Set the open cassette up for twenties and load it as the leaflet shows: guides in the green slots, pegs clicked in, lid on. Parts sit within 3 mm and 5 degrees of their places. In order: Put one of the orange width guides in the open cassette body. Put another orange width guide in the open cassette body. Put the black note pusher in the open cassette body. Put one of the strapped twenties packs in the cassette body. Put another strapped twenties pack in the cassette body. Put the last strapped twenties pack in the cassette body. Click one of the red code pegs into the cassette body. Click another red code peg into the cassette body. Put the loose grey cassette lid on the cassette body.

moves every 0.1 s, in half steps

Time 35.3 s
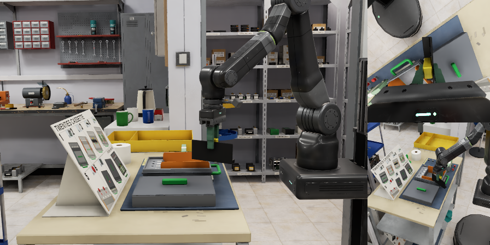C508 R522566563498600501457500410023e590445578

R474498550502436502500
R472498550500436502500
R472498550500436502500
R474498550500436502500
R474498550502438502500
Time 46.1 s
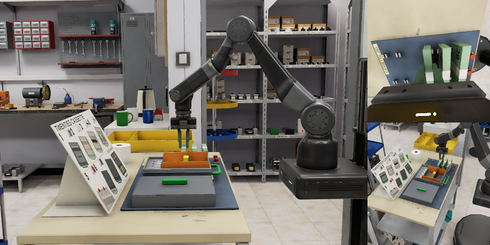C508 R499586659500600500600500498019e556465620

R502480498
R502456498
R502432498
R502418498
R502416496
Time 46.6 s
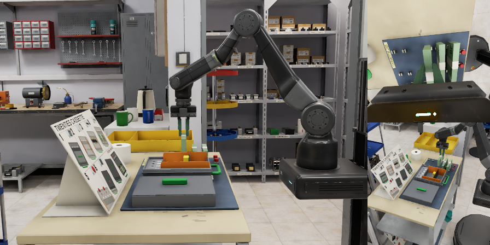C508 R499571659500600500600500498019e562460618

R504430482
R506450466502500500500
R510472438504500498500
R514486416504500500500
R518494400506500500500
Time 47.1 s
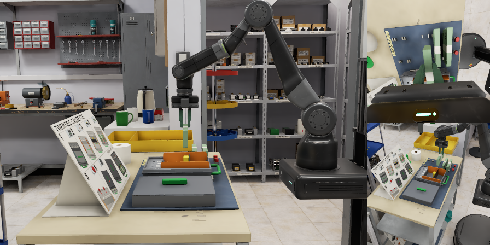C508 R502561643500600503600500498019e571453609

R520496394506500500500
R520498392506500500500
R520500392506500500500
R518502398
R516502406502500500500
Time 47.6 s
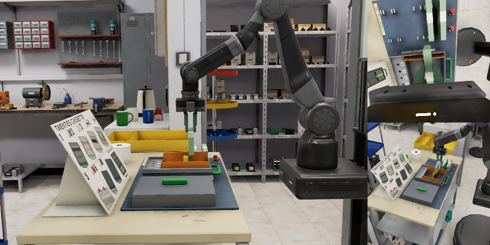C508 R506562615500600509600500498019e578448595

R514500426502500500500
R512500446502500500500
R506500470
R504498486
hold
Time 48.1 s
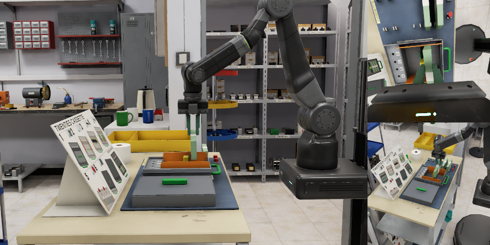C508 R508562604500599511600500498019e581447590

hold
R502498500
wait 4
R502498502
hold
hold
hold
R502506500496500500500
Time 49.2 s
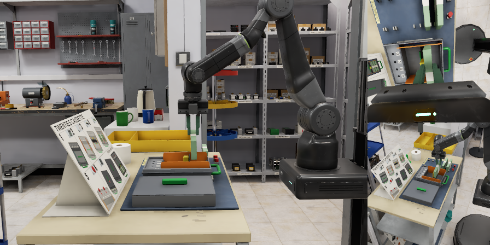C508 R508562604500599510600500498019e580447590

R504514498494500500500
R502516496494500500500
R502512496496500500500
R502510496496500500500
R502512498494500500500
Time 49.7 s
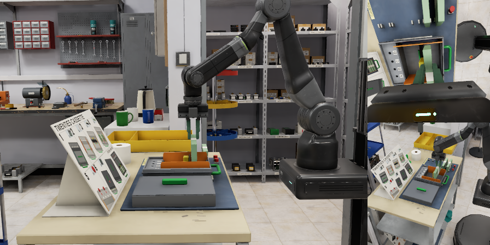C508 R508566603501600506600499498019e578448590

R502514502492500500500
R502518502490500500500
R502526504490500502500
R502532504490500502500
R502534504494500500500
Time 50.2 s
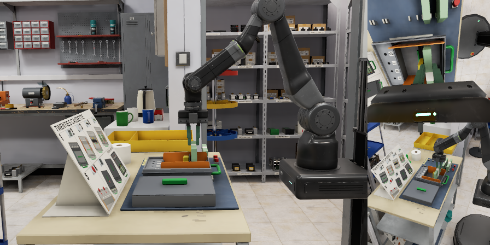C508 R508573605500600498600500498019e574450593

R502536502
R502534500
R502530500
R500520500
R498512500
